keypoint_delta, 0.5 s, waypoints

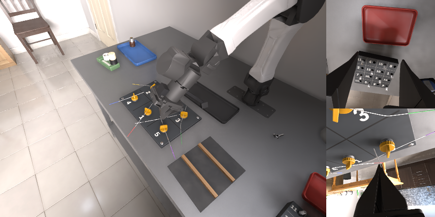R -1 431 336, -59 78 -19, 32 2 -95, 0. L 432 357 77, -4 100 2, 59 4 -81, 75. Camera 496, -1 75 66, 100 1 0

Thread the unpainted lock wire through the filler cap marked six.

R433500563493494521487495520 L500500500500500500500500500
